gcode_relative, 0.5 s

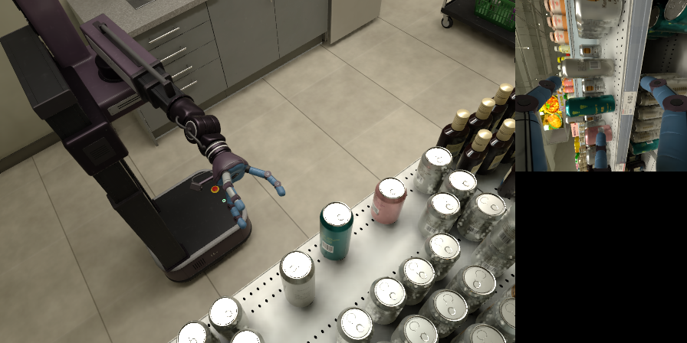R 80 -788 1333, -6 -98 -20, 49 15 -86, 126, tips 0 -71 147, 61 35 146, -61 35 147. Camera -87 -1208 2094, 24 53 -81, 81 -57 -13

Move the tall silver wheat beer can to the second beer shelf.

G91 G1 X-21.1 Y-79.2 Z6.6 A-1.6 B-0.2 C-0.3 S126.8
